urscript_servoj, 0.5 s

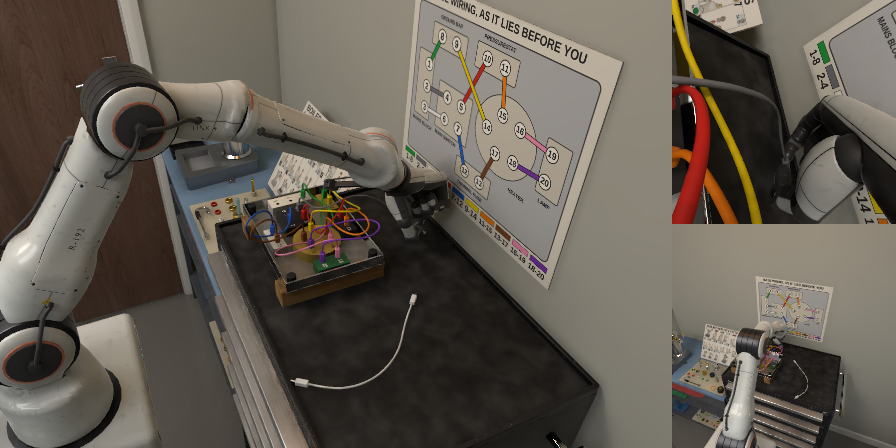R joints -6 29 92 22 22 -71, 788 105 25, 25 -23 -94, 74 67 3, 0, tips 25 52 154, 26 81 156, 9 61 94, -14 58 83, -30 58 75. Torso joints 527. Base. Camera 238 -651 740, 34 72 -60, 91 -42 0
servoj([-0.1024, 0.5038, 1.5980, 0.3803, 0.3859, -1.2391])
rq_move(255)
set_thumb([0.025, 0.052, 0.154])
set_index([0.026, 0.081, 0.156])
set_middle([0.009, 0.061, 0.094])
set_ring([-0.014, 0.058, 0.083])
set_little([-0.030, 0.058, 0.075])
set_torso([0.527])
set_base([0.000, 0.000, 0.0000])

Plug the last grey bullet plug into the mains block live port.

servoj([-0.1024, 0.4971, 1.5905, 0.3559, 0.4013, -1.2217])
set_thumb([0.025, 0.056, 0.153])
set_index([0.027, 0.077, 0.155])
set_middle([0.009, 0.064, 0.089])
set_ring([-0.015, 0.060, 0.080])
set_little([-0.030, 0.059, 0.072])
set_base([0.000, 0.000, -0.0002])
